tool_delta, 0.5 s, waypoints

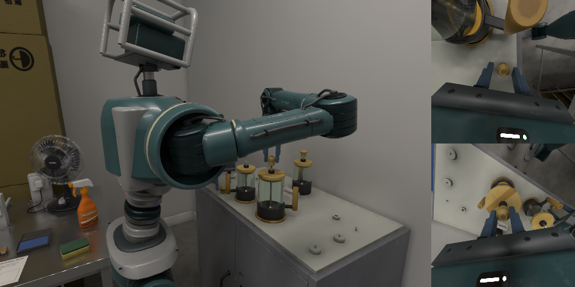R 187 259 836, 0 100 0, -94 0 34, 26. L 21 447 1038, 2 99 -12, -99 0 -16, 40. Base. Camera 487, -1 23 97, 100 2 0

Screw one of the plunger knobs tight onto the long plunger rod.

R500500503500500500474 L500501504500500500460 B500500500
